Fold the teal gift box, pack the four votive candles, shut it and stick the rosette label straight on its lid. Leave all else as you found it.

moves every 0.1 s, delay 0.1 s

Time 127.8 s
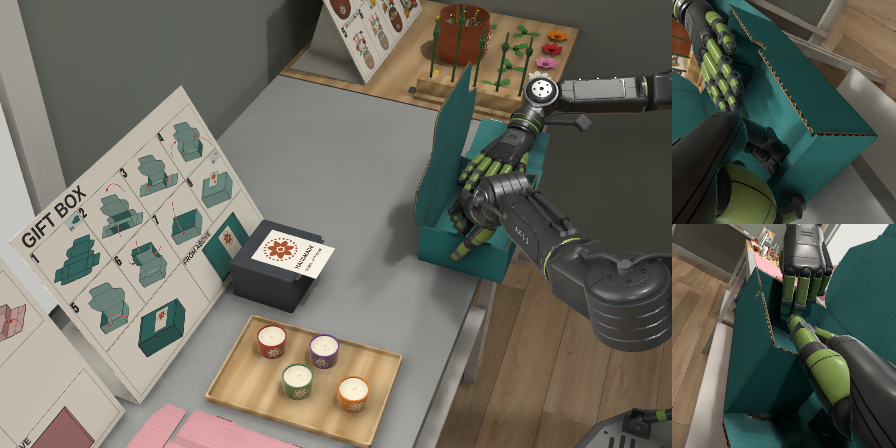C540 R577733543482589458441456432024t551606574i526641601m504650606r483645598l460623585e671692575 L553726502457590506461487409020t517469624i523434625m506436625r490459563l479461557e583661406

Rt500499501l500497503 L499500498514500494500t501480493r500500497l500499498
Rl500496504 L499500498514500494500i499509497l500499498
Rt500500501l500497502 L499499498514500494500i499510497m499511495r500499497l500499498
Rt500500501l499500499 L499500499510500496500t503478492i499510497m499513495l500499498
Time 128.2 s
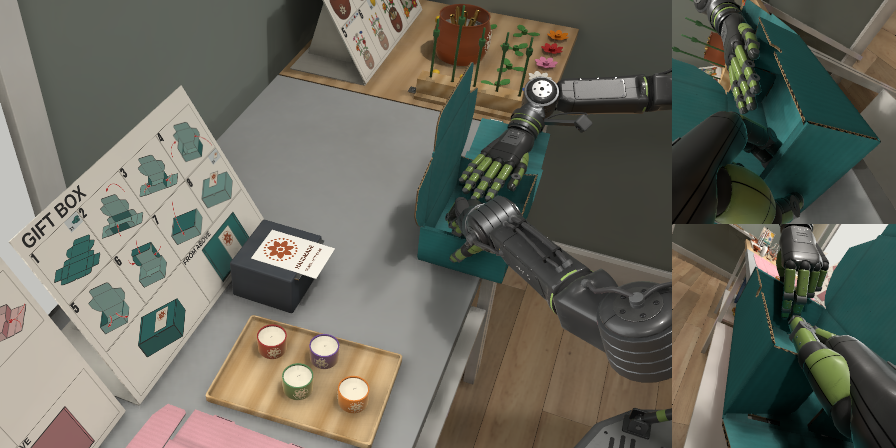C540 R577733543481589458441456432024t549606574i526641601m504650606r483645598l461621587e671692575 L553726501466590526461511409017t515467624i523435625m507436625r490459559l479459553e586667400

Lt503481493i499508497m499512495
Rt501499501l499500500 Lt504479492i499510497m499513494r499499499l500499499
Rt502498501 Lt505476490i499511496m499515493
Rt502498502 Lt505475489i499512496m498516492
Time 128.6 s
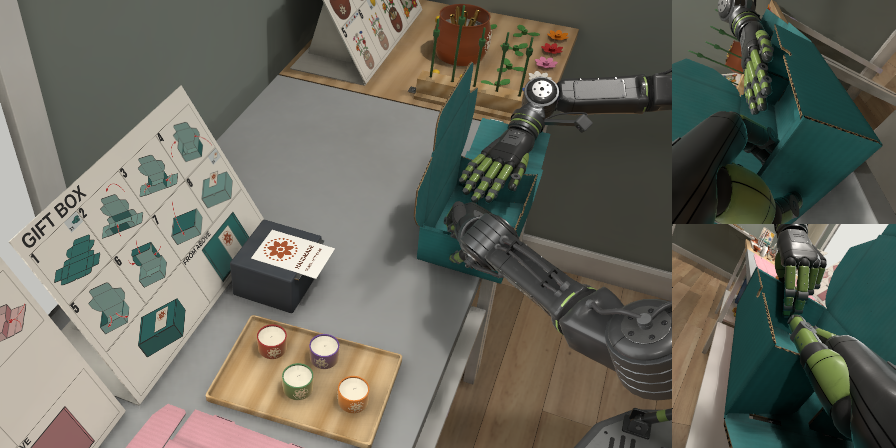C540 R578733543482589458441456432024t550606574i526641601m504650606r483645598l460622586e671692575 L553726500469589534462521410016t515466623i523435625m507436626r490458557l478458551e589670398

Rt500499502 L501501502496500502500r500499499e494490504
L502502502489500505500t505475490
L502506502486500506500
Rt500499501 L501512501487500505500t505475490m500514493
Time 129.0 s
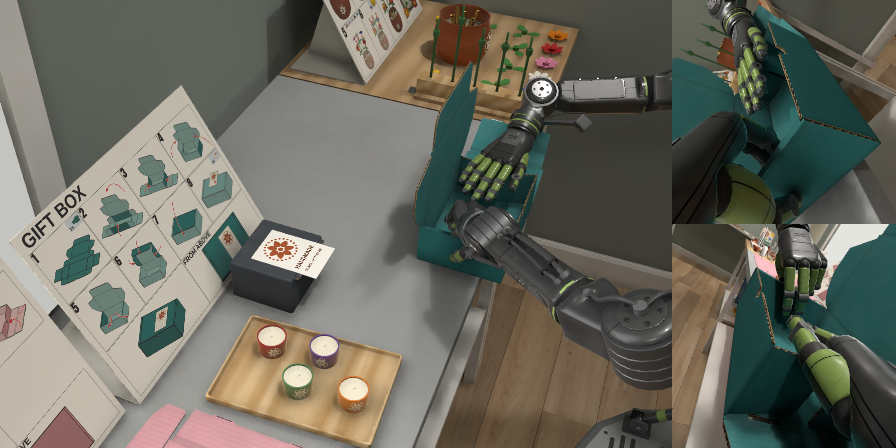C540 R577733543482589458441456432025t551605574i526641600m504650606r483645598l460622586e671691575 L553726501465590527461512409015t515466623i523435625m505436625r490457556l478458551e586666400

Rt501499501l500500501 L500514499491499502500t504478492i499508498m501511496
Rt503498501 L500515497496499500500t502480493i499507499m501509498
Rl500501500 L500518496t501481494i500505499m500508498
L500522496t501482494m500508498
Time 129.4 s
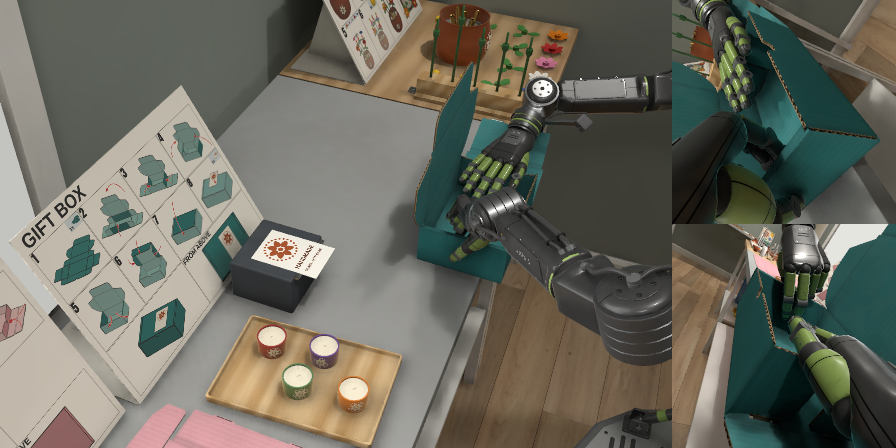C540 R578733543482589458441456432025t550606574i526641600m504650606r483645598l460623585e671691574 L553727501460590518461501408016t516468624i523436624m506437624r490457556l478458551e584662403

Rl499501499 L499522497498500499500t502483495i500505499m500507498
Rt502499501m500499500l500500501
Rt502499500m500503496l500499501 L499517496m500508497
Rt501500500l500499500
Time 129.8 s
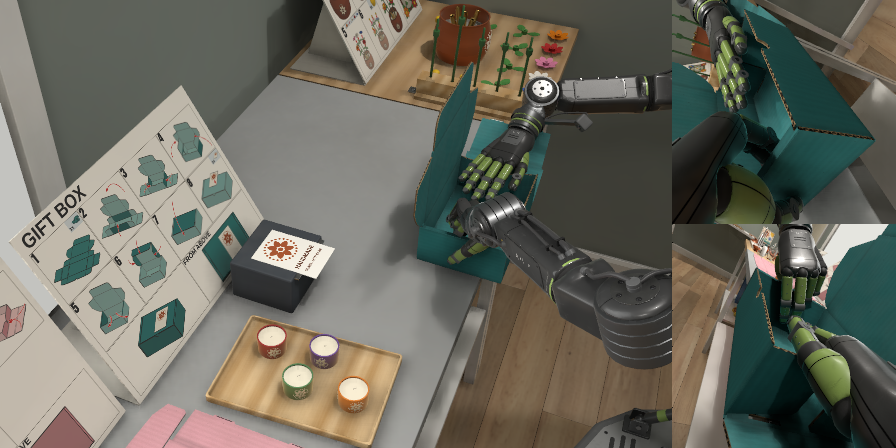C540 R578733543482589458441456432025t550605575i526641600m504649607r483645598l460624584e670691574 L553728502460590519461502408019t513469624i523435624m506436624r490457556l478458551e584663403

Rl499500500 Lt504481494i499507499
Rl500499501 Lt504480493i499507498m500509497
Rl500498502
L500513497495500499500t503483495i500506499m500508498
Rl500498502 L500509498493500500500t503484496i500505500m500507499
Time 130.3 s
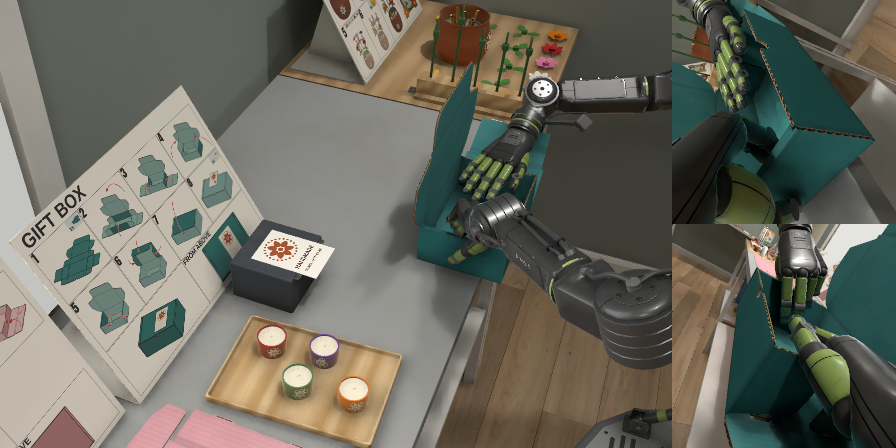C540 R578733543482589458441456432024t550606574i526641600m504650607r483645598l460623584e671691574 L553728502460590519461502408019t513469624i523435624m506436624r490457556l478458551e584664403

Rt502498501l500498503 L501505499492500501500t503488497i500503500m500506499
L501501499492500501500t502490498i500502500m500504500
Rl500499502 L501498500493500502500t501495499i500501500m500502500
Rt501499501l500499501 L501495501493500502500t499500500i500500499m500500499
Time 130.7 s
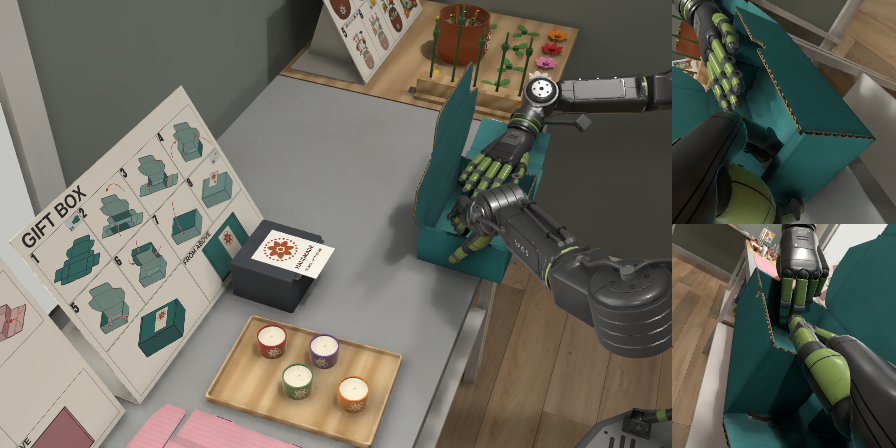C540 R577733543482589458441456432025t550606574i526641600m504650606r483645598l460622586e671691575 L553728502459590512461495408020t514470624i523434625m506436625r490457556l478458551e583661406

Rt503499502l499500500 L501494500495500502500t499501499i500499499m500499499
Rt502499502
Rt500499501 L501498500i500501500
Rt499499501 Lt501499500i500498501m500499501r500502505l501502504
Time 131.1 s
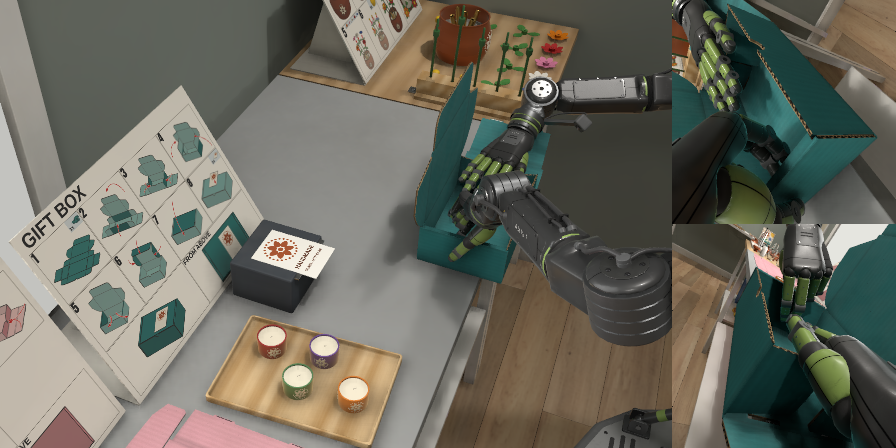C540 R577733543482589458441456432025t552605574i526641600m504650606r483645598l460623585e671692575 L553726502456590505461486409024t514472624i523431625m506435624r490457556l478458551e582659407

L500499500t502490498i500502500m500503499r500503509l501503507
Rt501499501 L500499499t503483496i499507499m500507498r500501505l501502504
Lt502480494i499510498m500509497r500499499l500500499
Rl499498501 Lm500509497r500500497
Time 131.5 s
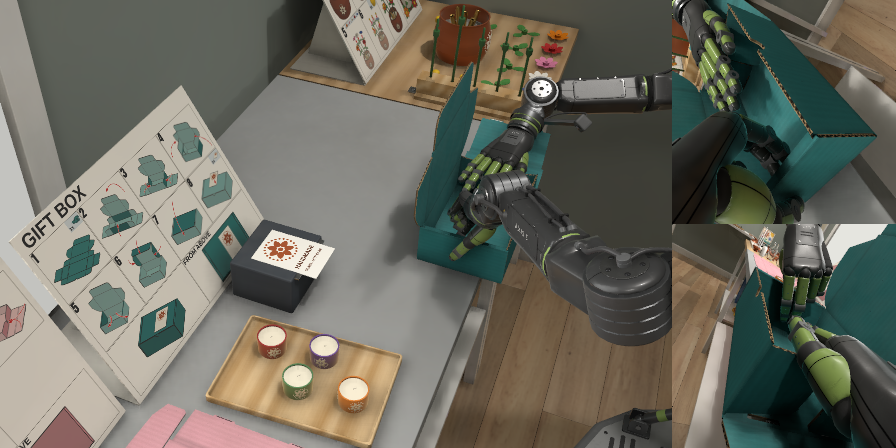C540 R577733543482589458441456432025t550605574i526641600m504650606r483645598l460623585e671691575 L553726501456590505461486409020t515469624i523432625m506435624r490460563l479461557e582659407

L501499500504500498500t501482494i499509497m499510496r500500497
L500499499510500496500r500499497l501499498
Rl500499501 L500500498513500494500r500499497l501499498
L499500498514500494500l500499498
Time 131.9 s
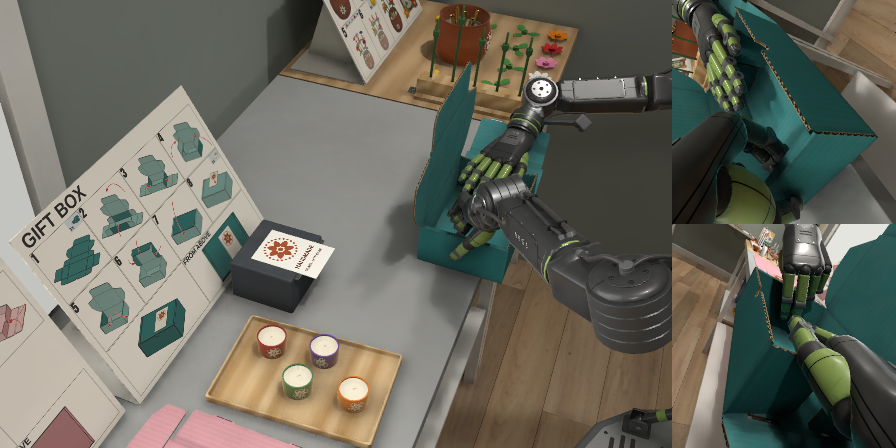C540 R577733543482589458441456432025t550605574i526641600m504650606r483645598l460622585e671691575 L553726501458590509461491408018t514468624i523434625m506436624r490459559l478460554e583661404

Rt501500501 L499500498514500494500t503480493m500509496r500499498
L499500498514500494500t504478492i499509498m500511496l500499499
Rt501499501i500500499 L499500499510500496500t504475490i499510497m500513494
Rt500499501
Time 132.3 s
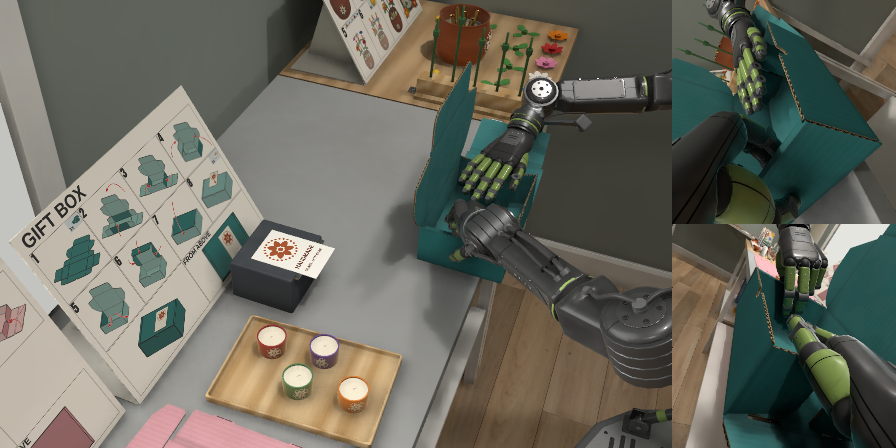C540 R577733543482589458441456432025t551606574i526641600m504650606r483645598l460622585e671691575 L553726501468590531461517409016t513466623i523435624m506436625r490457556l478458551e587667398

Ri500500499 Lt505477491i499511497m499515493
Ri501504495l500499502
hold
Rl500499501 L502501501495500502500e494489504
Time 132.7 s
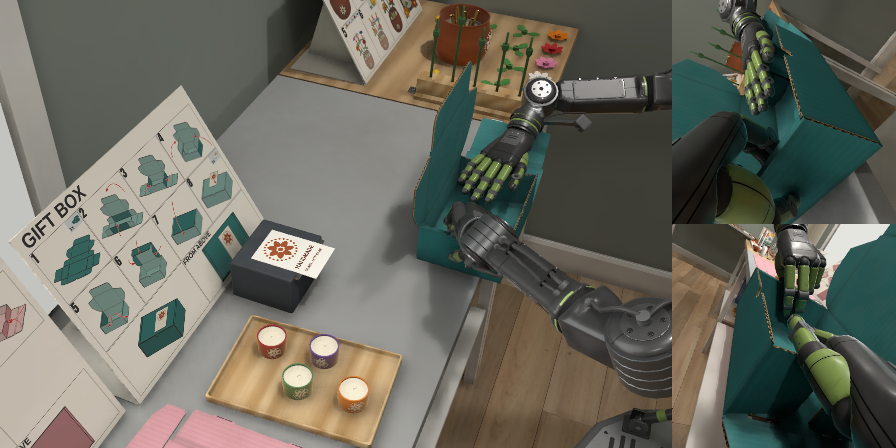C540 R577733543482589458441456432024t551605574i526639603m504650606r483645598l460622585e671691575 L553726501469589534462521410015t513465623i523435625m506436625r490457556l478458551e588669398

Rt500499501l500501500 L502503502488500505500
L501507502486500506500t505478492
Ri500503496 L501513501487500505500t504480493i499509497m500513494
L501515499491499503500t504480493i500507498m500511496
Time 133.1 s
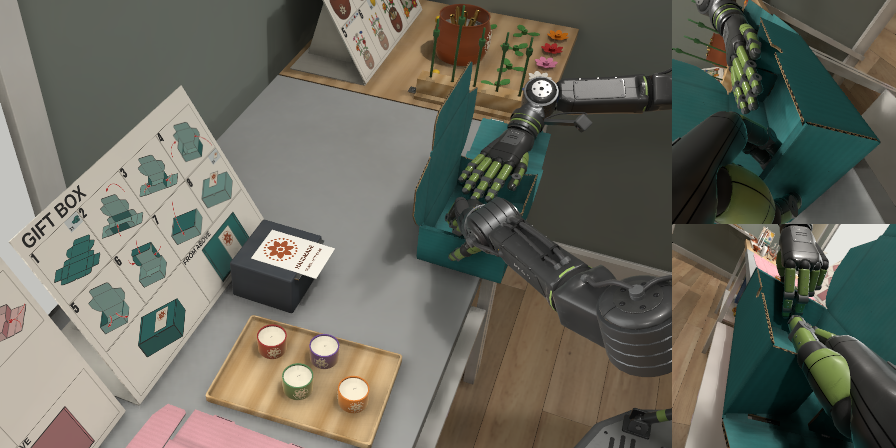C540 R577733543482589458441456432024t549606574i527640601m504650606r483645598l460624584e671691574 L553726501463590523461507408015t514467623i523436624m505437624r490457556l478458551e585663401

Rt502499501 L500516497496499500500t503481493i500505498m501507497
Rl500498502 L499519496i500504499m501507498
L500522496t503482494
Rl500499501 L500522497t504479493i499506499m500509498
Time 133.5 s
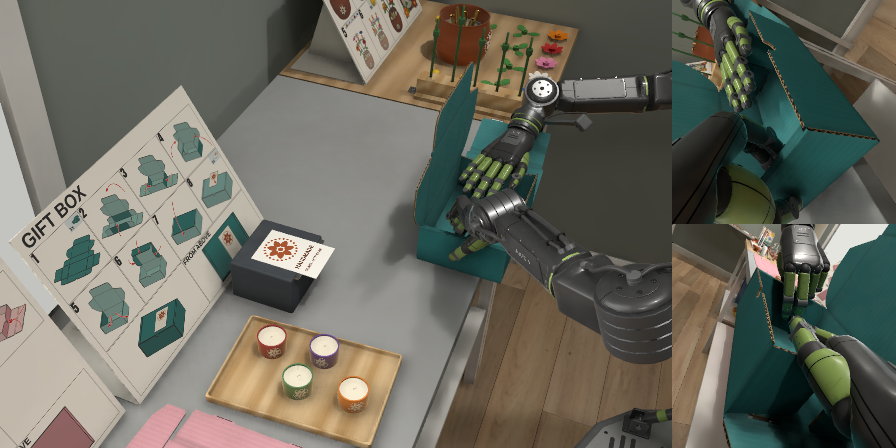C540 R578733543482589458441456432024t549606574i526640601m504650606r483645598l460624584e670691574 L553727501460590518461502408016t514468623i523436623m506437623r490457556l478458551e584661403

Rl499500500 Lt505477491i499509498m499511496
Lt505476491
hold
Lt506475491m500512496
hold
Lm500511496
R503510500l500499501 L500514497496501500500t506478492i500508498m500510496
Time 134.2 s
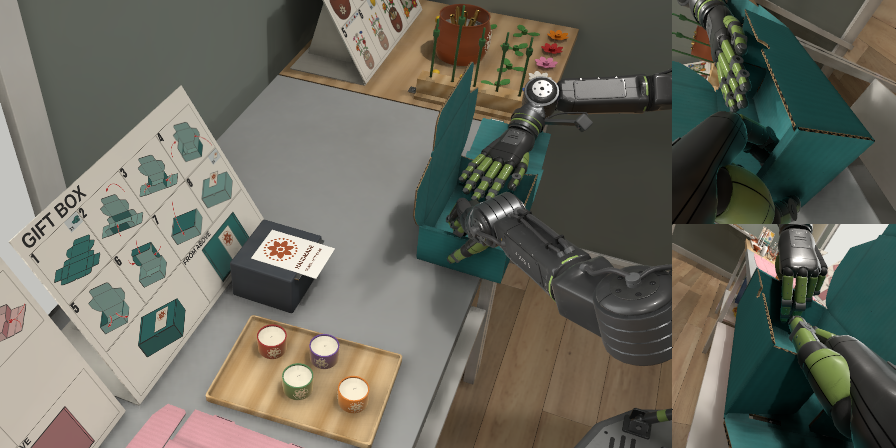C540 R578733543482589458441456432024t549606574i526640601m504650606r483645598l460623584e670691574 L553728501460590518461502408018t512468623i522435624m506436624r490457556l478458551e584662403

R503507500 L500510499493501501500t505479493i500507499m500509497
R503505500l500499501 L500506500491500501500t505482495i500505499m500508498
R503503499l500499501 L501502501491500502500t504484495i500504499m500507498
R503501499 L501498501492501502500t503488497i500502500m500505499
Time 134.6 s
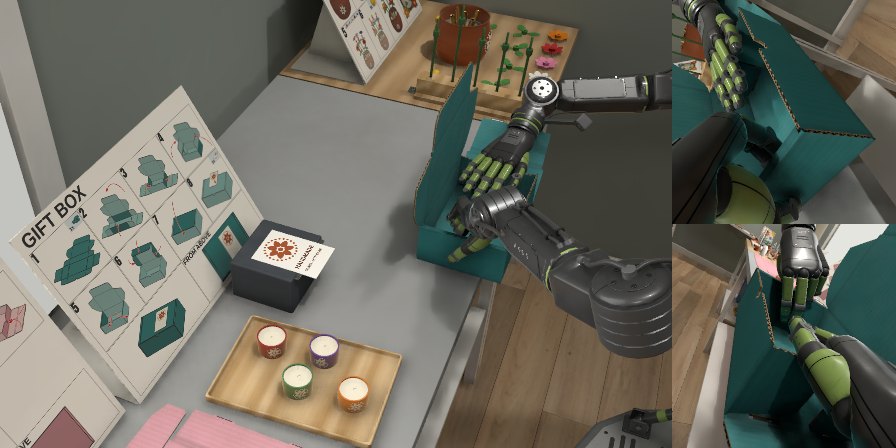C540 R578733543483589458441456432025t549606574i526640601m504650606r483645598l460623585e671691575 L553728502459590513461496408019t513469624i523435624m506436624r490457556l478458551e583660405

R503499499 L501495502492500503500t502491498i500500501m500503500
R503499500t501500500 L501494501t500493499i500499501m500501500
L502495500498500501500t499496499i500499500m500501500r500500501l500501501
Lt499496499m500499500r500501502l500501502
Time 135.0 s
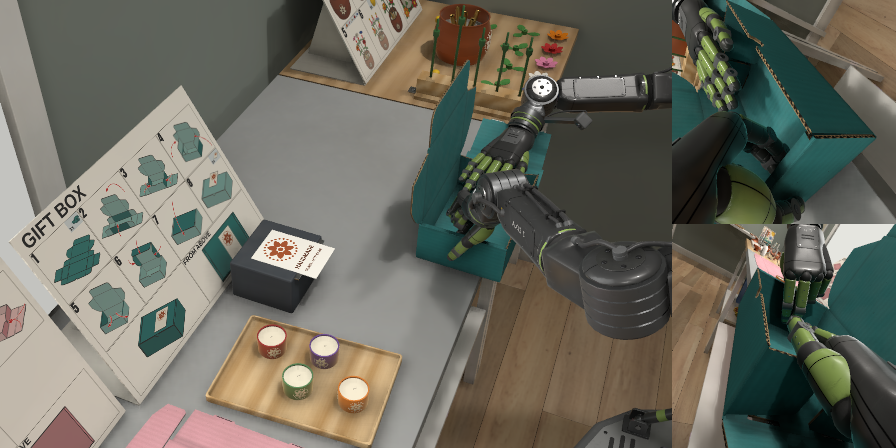C540 R578733544483589458441456432025t551605575i526640601m504650606r483645598l460622586e672691575 L553727502456590505461485409021t515470625i523433625m506436625r490457556l478458551e581658408

R502500498 Lt499497499i501499500r500501503l501501503
Lt500498499r500501504l501501503
Rt501500500l501500500 Ll501501503
Lr500501503
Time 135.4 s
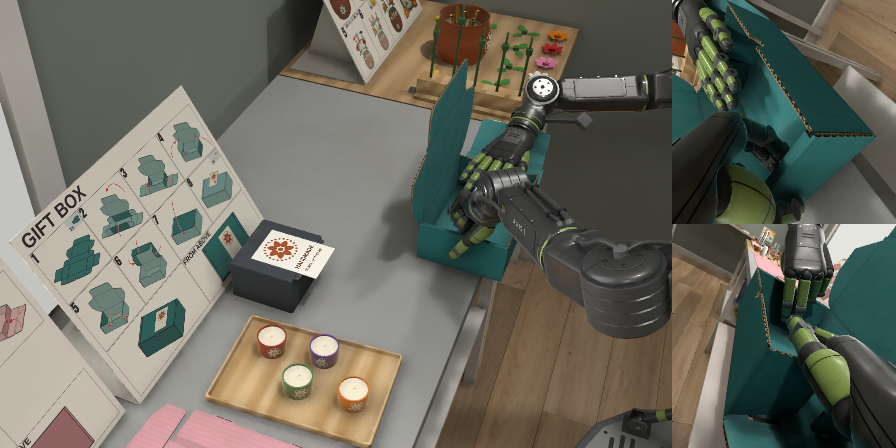C540 R578733544483589458441456432025t551605574i526640601m504650606r483645598l460622586e672691575 L553726502456590504461485409022t514470624i524432625m506435625r490458559l479459554e581657408

Lt499496499i500502500m500501500
Rt499500500m500499500 L501498499t499495499r499500500
Rt499500500m500503496 Lm500502500
Ll500500499
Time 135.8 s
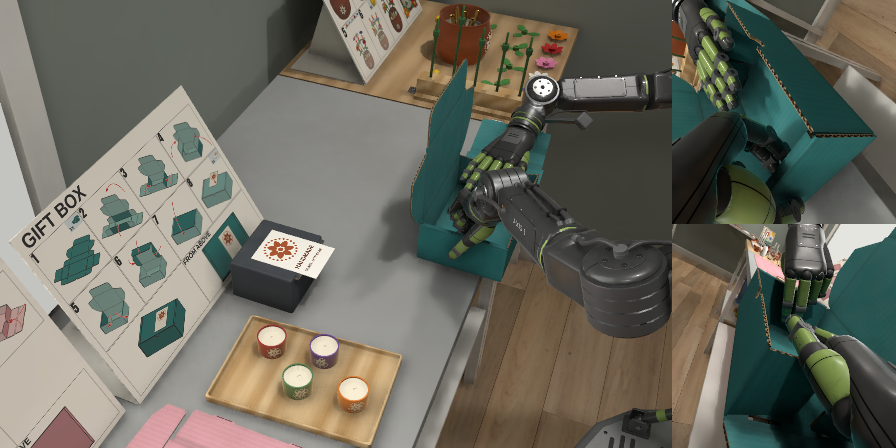C540 R578733543483589458441456432025t552605574i526641601m504649607r483645598l461622585e672691575 L553726502456590504461485409022t514470624i524432625m506435625r490459562l479460556e581657408

Lr500500499
Lt499494498i499503499m500503499
Lt500487496i499506498m500506497r500499499
Rl499500500 Lt501480493i499510497m499509496r500499498l500499498
Li499509498r500499497
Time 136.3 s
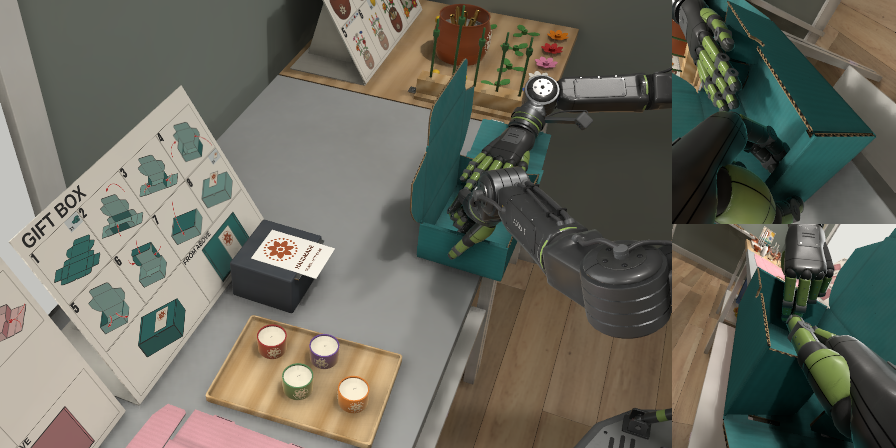C540 R578733544483589458441456432025t551605574i526641601m504650607r483645598l461622585e672691575 L553726502456590504461485409021t514470624i523433625m507435625r490459561l479460555e581657408

L501499499501500500500t501478493i499509498m499510496l500499498
L501499498506500498500t502476491i499511497m500512495r500499497l500499498
L500499498510500496500t502473489i499512496m500513494e504505488
L500500497512500495500t502478492i499510497m500511496r500499498l500499498
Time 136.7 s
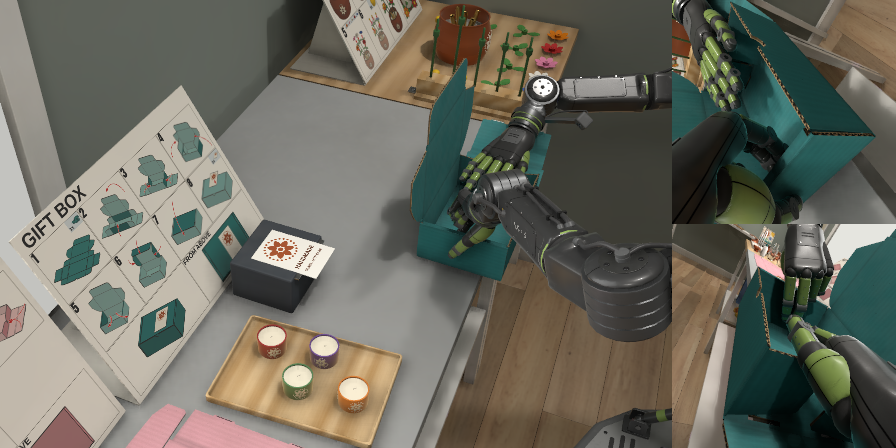C540 R578733544483589457441456432025t551605574i526641601m504650606r483645598l460623585e672691575 L553726502457590508461489409018t513468624i524434625m506436625r490458558l478459552e582658406

Rl501500500 L500499498512500495500t501484495i499507498m499508497
L500499498512500495500t502486495
L500499498512500495500m499509496
Rl500500501 L500499497512500495500
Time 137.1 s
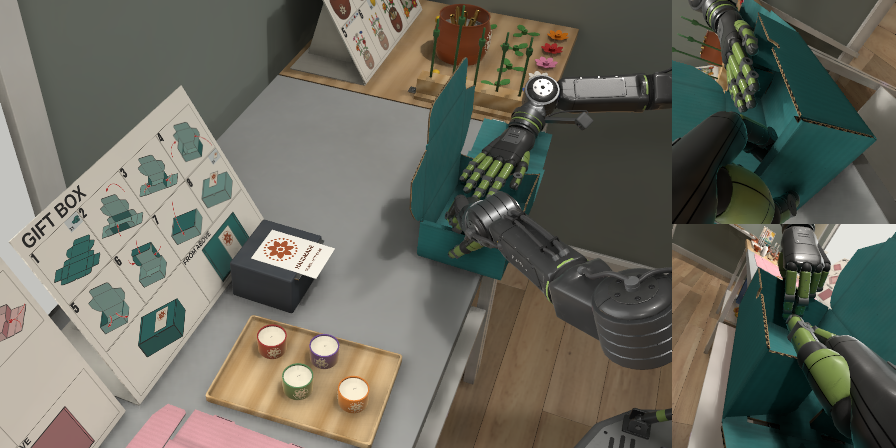C540 R578733543483589458441456432025t551605574i526641601m504650606r483645598l460623585e672691575 L553726501464591522460506408013t512464623i524436624m506436625r490457556l478458551e585662401

L500499497511500496500m500510495
Lt503484494i499508498m499512495
Rl500498502 L500499499502500499500t504481493i498509497m499513494
Rl501497503 Lt504479492i498510497m499514493
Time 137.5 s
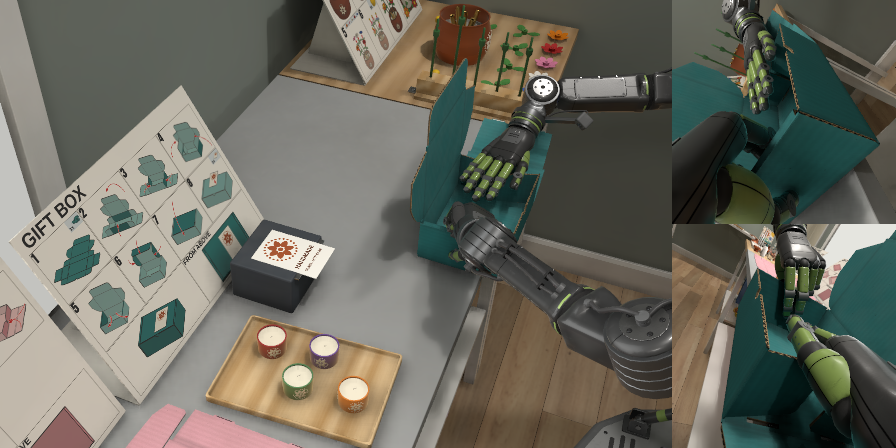C540 R578732543483589458441456432025t551605574i527641601m504650606r483645598l460623585e672691575 L553726501470588536461524411012t512464622i524436624m507436625r490457556l478458551e588669397

Rl500498502 L501499500m499515493
Rt500500499l500501499 Lt505478491i499511496m499516492
Rl499502498
hold
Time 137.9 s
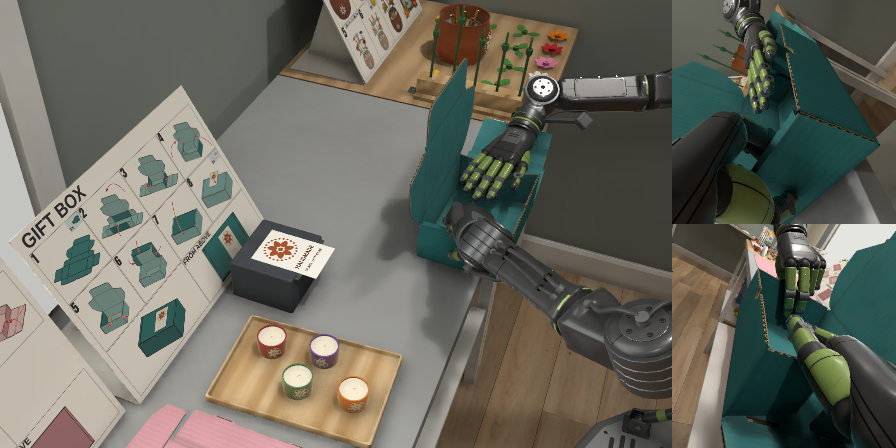C540 R578732543483589458441456432025t551605574i527641600m504650606r483645598l461621587e672691575 L553726501470588537462524411011t512463622i523437624m506437625r490457556l478458551e589669397

Rt501500500
Rt501500501l500499501
hold
Rt499500500
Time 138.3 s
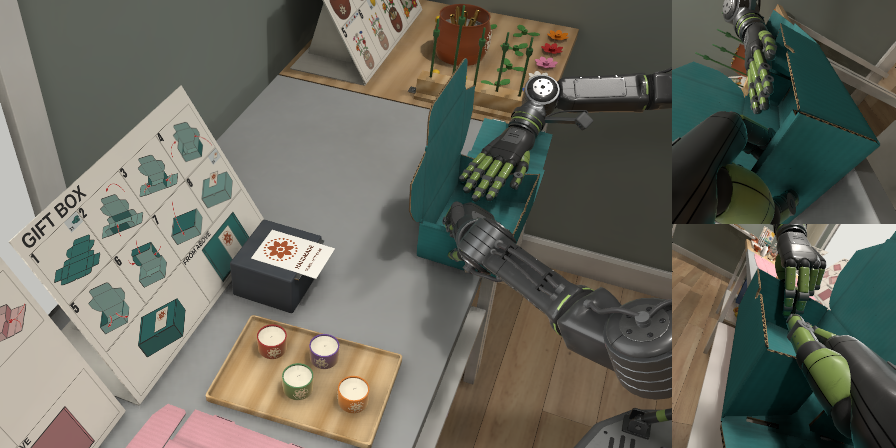C540 R578732543483589458441456432025t552605574i527641600m504650606r483645598l460623585e672691575 L553726501470588537461524411010t512463622i523438624m506438625r490457556l478458551e589669397

Rl500500499 L501500500
Rl500501498 L501501500t505479492i498509497
L501501500t502490497i499504499m500507497
Rt500500501l501500500 Lt500501500i500499500m500499500
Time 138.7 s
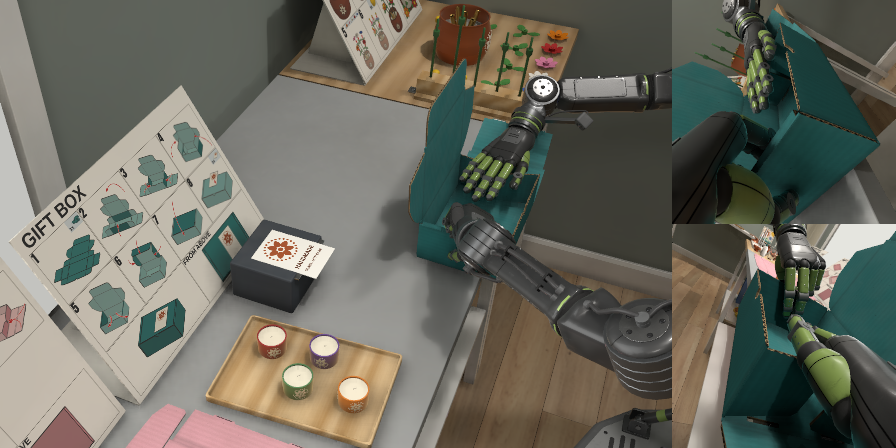C540 R578733543483589458441456432025t551605574i527641600m504650606r483645598l460623585e672691575 L552727501470588537462524411010t512463622i523438624m506438625r490457556l478458551e589670397

Lt500502500i501498500m500498500
Lt500504500i500496500m500496500
Lt500504500i500496500m500496500
Rt499500500l500499501 L501500500i500499500
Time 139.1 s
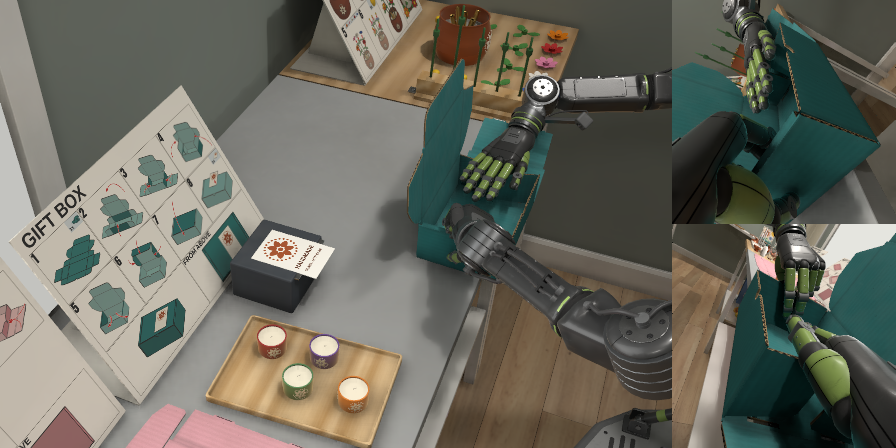C540 R578733543483589458441456432025t551605575i527641600m504650606r483645598l461623584e672691575 L552727501470588537462524411016t512466623i524436624m507435625r490457556l478458551e589670397

Lt501505500r500502502l501502502
Rl499499501 Lt502504501i500500501r500502504l500501503
Rt499501500 L502499501496500502500r500501505
Rt499501500l500499501 L502497502490501504500r500500505l500500502
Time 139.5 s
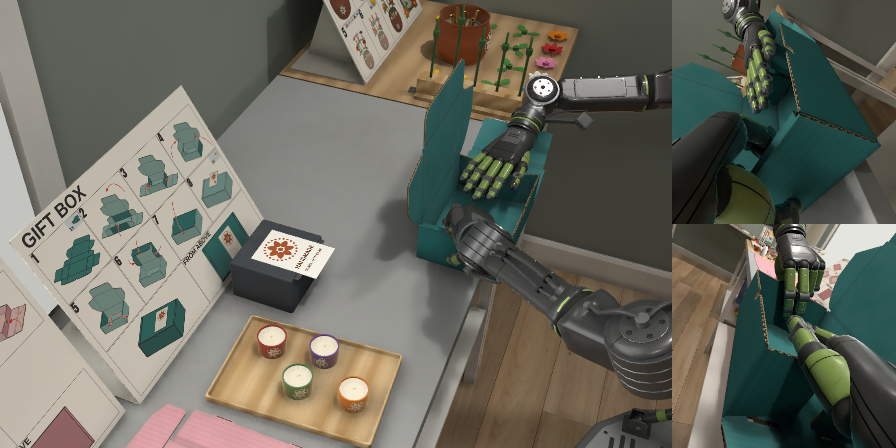C540 R578733543483589458441456432025t550605574i527641600m504650606r483645598l461623585e672691575 L553727501470588537462525411023t513471623i524434624m507432625r490458557l478459552e589670397

Rt499500500 L502496504487501505500r500500504e486474513
L502495504486500506500l501500501
Rl500500501 L503495504486500506500t501501500r500501502l500500502
Rt502499500 L503496503486500506500i500499500r500500502
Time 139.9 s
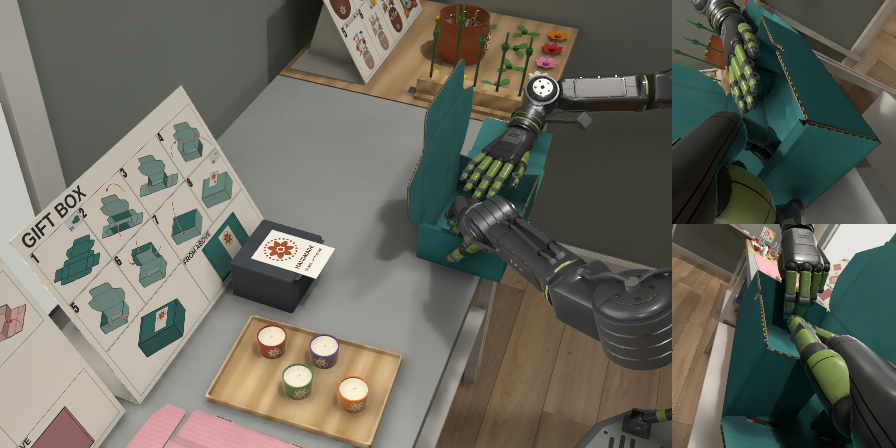C540 R578733543483589458441456432025t549606574i527641600m504650606r483645598l460622585e672691575 L553726502464591522460506409025t514473624i523434625m507432625r490459563l478459554e584660402

L502496502490500505500r500500502
Rl500501500 L501497500495500502500r500500502l500500502
hold
Rt499501500
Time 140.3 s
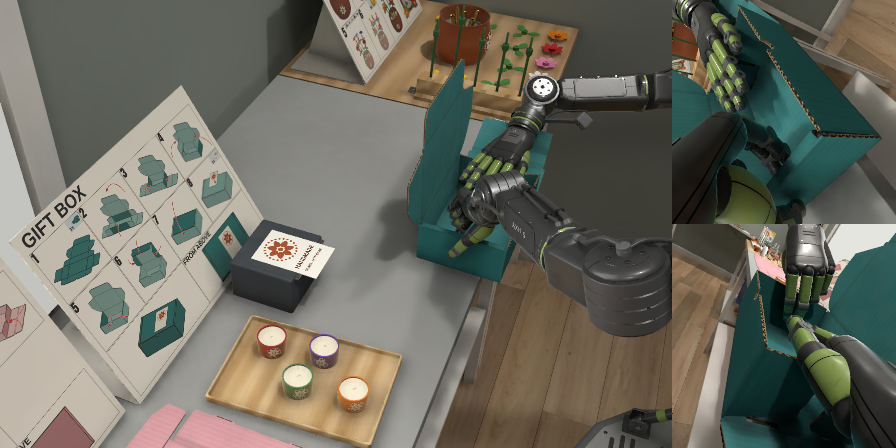C540 R578732543483589458441456432025t551605574i527641600m504650606r483645598l460622586e672691575 L553725502458590509460490409026t515474624i523433625m507432625r490459565l478459556e581655407

Lm500501500l501502502
Rl500501499 Lt500497500i500504500m500505500
Rt501499500
Rt501499500 Li500504500m500505500
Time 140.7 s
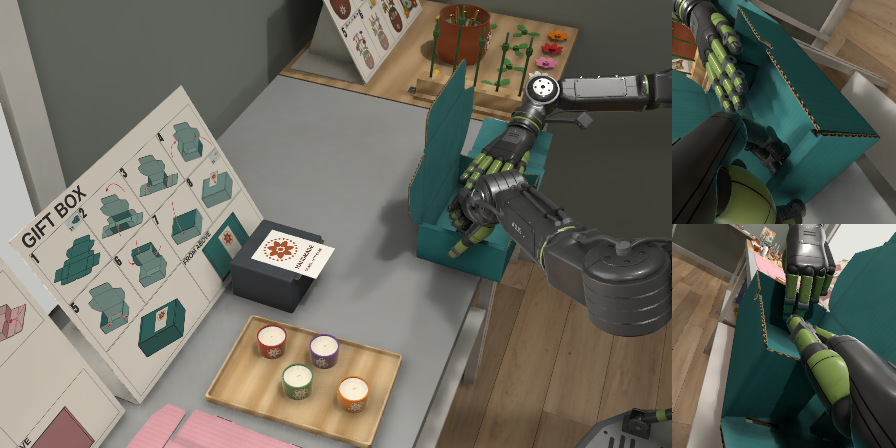C540 R578732543483589458441456432025t551606574i527641600m504650606r483645598l460623586e672691575 L553725502458590508460490409025t515473624i524434625m507434625r490460566l478461559e581655407

Rt503498500i500500499l500498502 Lt500497500i500504500m500505500
Rl500498502 L501499500t500502500i500499500m500505500
Rt501500500i500500499l500499500 Li500499500m500505500
Rt502500500i500504495l500501498 Lt501493499i500504499m499503499
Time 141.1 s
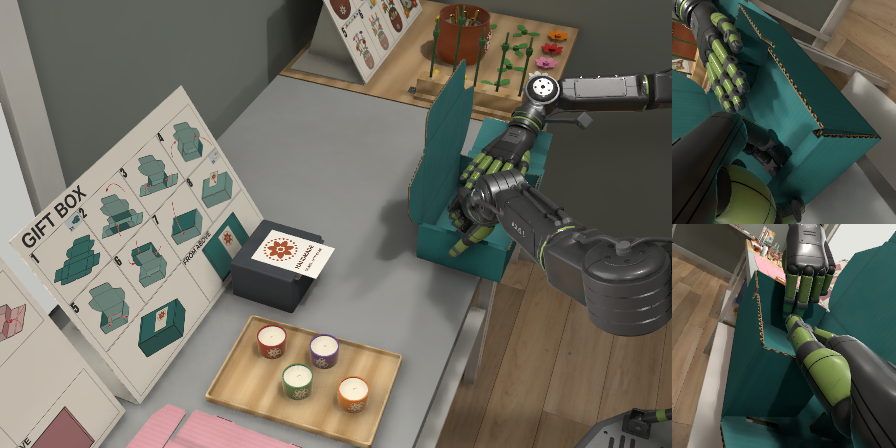C540 R578732543483589458441456432025t553604574i526639602m504650606r483645598l460622586e672691575 L553725502458590508460490409018t515471624i524437625m507439626r490460566l479461559e581655407

Rt501500500l499502497 Lt502481495i499510497m499508495r500500497l500499498
Rt498501500l500500499 Lt503472490i498514495m499512493l501500497
Rt496501500l500500499 Lt503474490i498512496m499512494r500500497l501499497
L501499499504500499500t503474490i498512496m499513494r500500497l501499498
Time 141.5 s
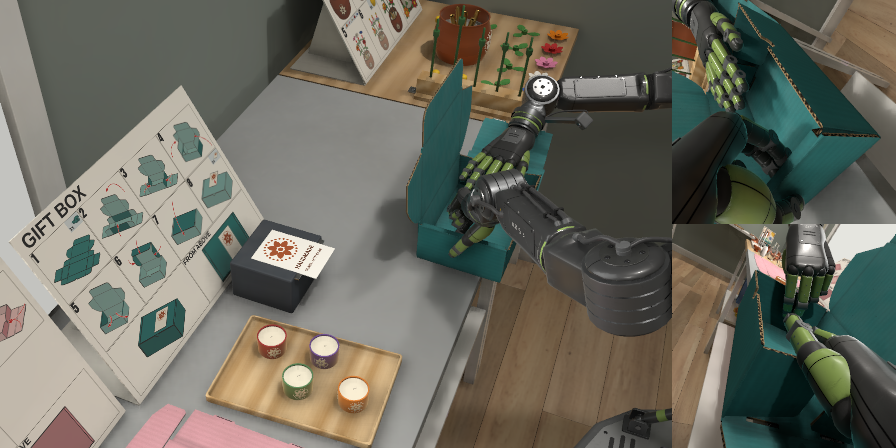C540 R578732543483589458441456432025t554604574i526640601m504650606r483645598l460623584e672691575 L553725502458590508460490409012t515468623i524440624m506442624r490460564l479461557e581655407

Rl500500501 L501499499510500496500r500500497l500500498
Rt500499500l500500501 L500500498513500495500t503476490i498511496m500512494r500500497l500500498
Rt501500500m500499500 L499500497514500495500t503478491m500512494r500500497l500500498
Rt501500500m500503496 L499500497514501494500m500513494l500499498
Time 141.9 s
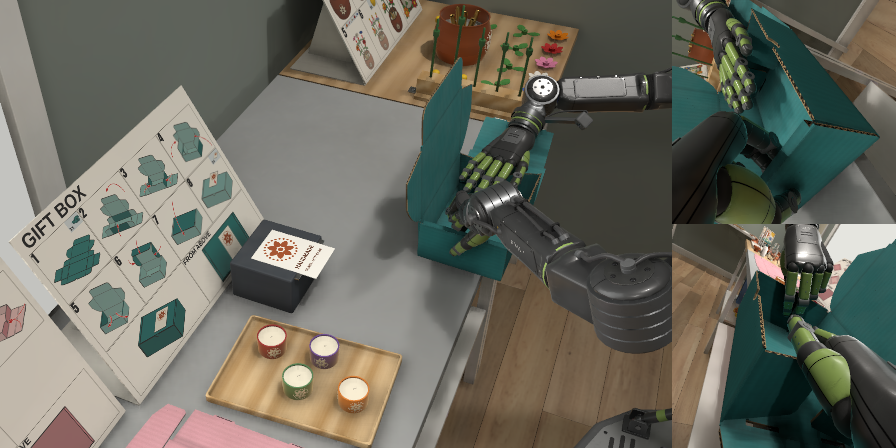C540 R578732543483589458441456432025t551605574i526640601m504650606r483645598l460623584e672691575 L553725502463591519459502409004t514463622i523444623m506444624r490460560l479460555e583659403

Rt502499500 L499501497514500494500r500499497l500499498
Rt499500500 L499502497514500494500m498514493l500499498
Rl501500501 L499503497514500494500
Rt501500501 L499503497514500494500t504480492m498516491r499499499l500499499
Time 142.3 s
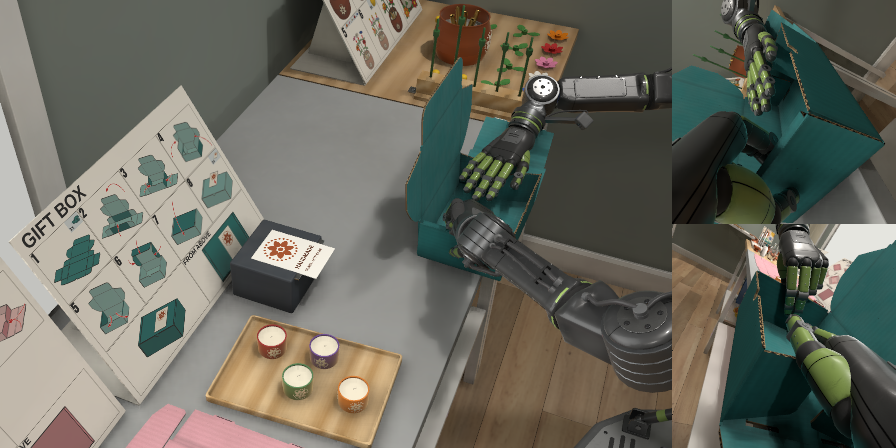C540 R578732543483589458441456432025t552605574i526640601m504650607r483645598l460623584e672691575 L553725502470588536460523411004t514462622i523444624m508443625r490459558l478459552e588669398

L499503497514500494500
Rt499500500 L499502497510500496500
Rt498500500 L499502499505500498500t507482493i499511496m501519490r500498499
hold
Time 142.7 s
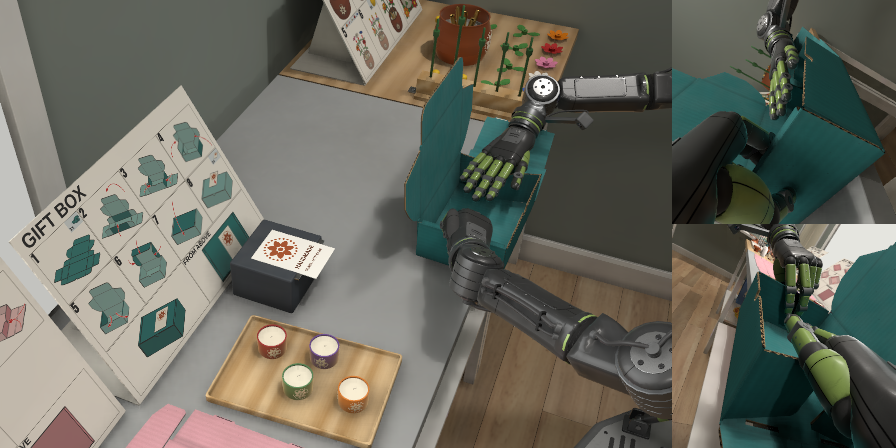C540 R578732543483589458441456432025t552605575i526640601m504650606r483645598l461624584e672691575 L552726501478581554463545419004t511460621i523443624m504440626r490458556l478458551e594679397

Rl499500500 Lm503520489
hold
L500501500496500502500e494492500
L501501501490500504500
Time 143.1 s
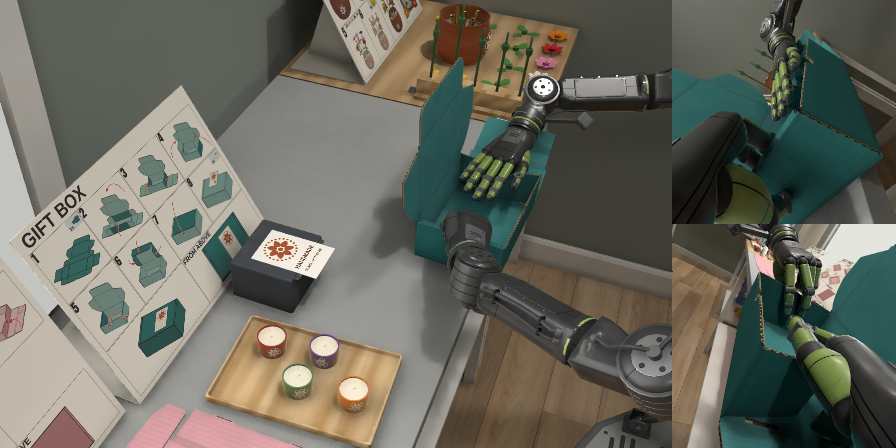C540 R578732543483589458441456432025t551605574i526640601m504650606r483645598l460624584e672691575 L552726501479580555463546419003t509461621i523445624m499441626r490457556l478458551e595680397

Rt501500499 L501502502486499506500t511481493m506521488
L502502502485499506500
L502504502485499506500
Rt501500500 L503507501485500506500i497511495m502518489
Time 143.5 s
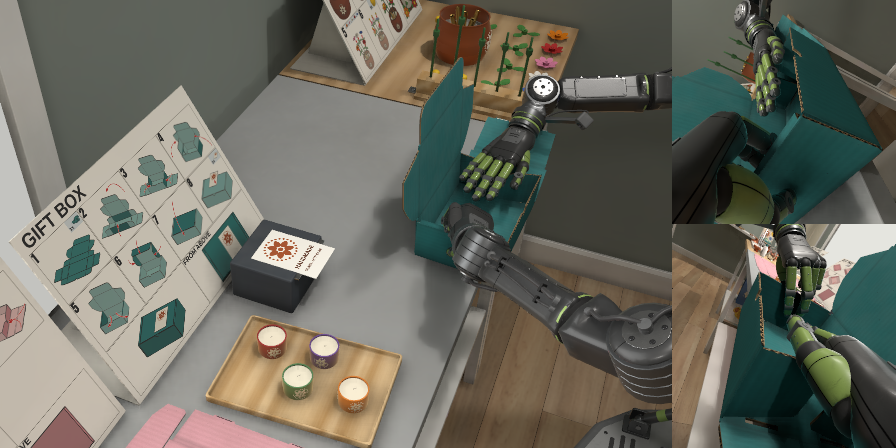C540 R578732543483589458441456432025t551605574i526640601m504650606r483645598l460624584e672691575 L552726501472587541460528413003t511462622i524445624m503442626r490457556l478458551e589670398

Rt502499501 L503510500485500506500e486475515
Rt501500501l500499501 L503515500484500506500t507481492i498510495m500516491e488479518
L503516499488500504500t504490497i499505499m498507497e493490515
Rt498501500l501499500 L502516497t500499500i501499501m498499502
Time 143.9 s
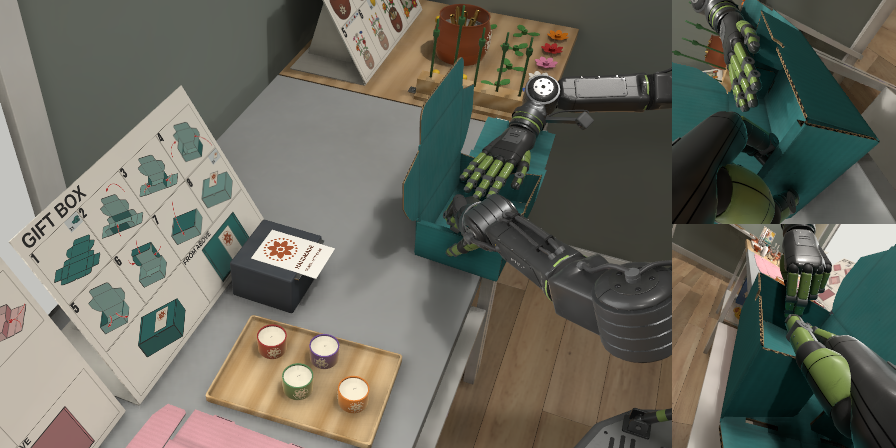C540 R578732543483589458441456432026t553604574i526640601m504650606r483645598l460624584e671691575 L552726502462590522459505409003t512463623i523445623m507445624r490457556l478458551e583659403

Rl501499501 L501517495498500499500t500500499i501496501m500495502
Rt498500500l501498501 L501516495t500500499
Rl500498502 L501517495i500498500
Rt499500500l500499501
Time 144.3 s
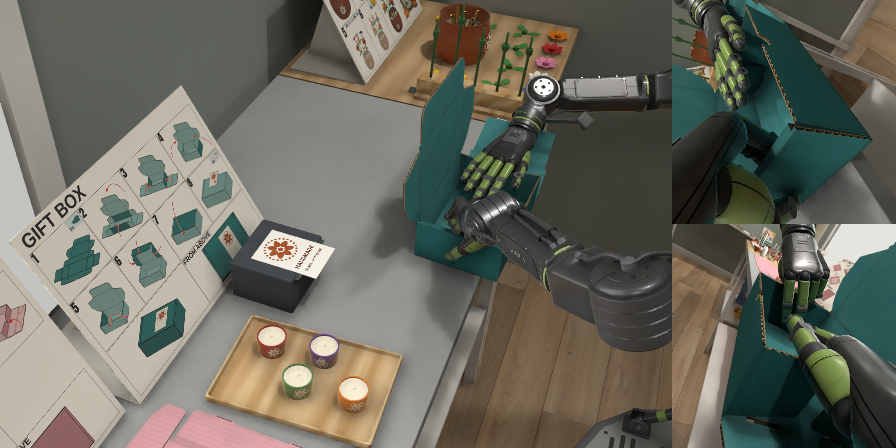C540 R578732543483589458441456432025t551605574i526640601m504650606r483645598l461622585e671691575 L552728503460589520459502409010t512467623i524443624m505441625r490456554l478458551e582659405

Rt498501500 Lt501497500
Lt501496500r500500502
Lt501495499
Rt500500499 Lr500500503
Rt501500500 Lt502497500i500498501r500501505l500501502
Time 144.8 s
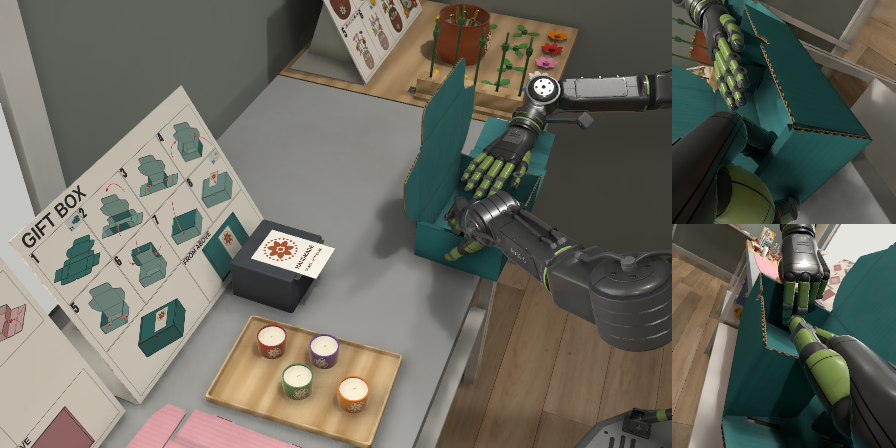C540 R578732543483589457441456432024t549606574i526641601m504650606r483645598l461621586e671691575 L552728503460589520459501409011t512467623i523442624m505440625r490457554l478458551e582659405

Rl500501500 L500512496499501497500t503498501m501501500r500503512l501503509
L499506498501503497500t504490498i499503499m501505498r500503510l501502507
R500491500t502499500 L498503499502502497500t504482494i499508497m500509496r500501505l501500502
R499475500t501499500l500500499 L498503499501501497500t504475489i498511495m500511494r500499500l501499498
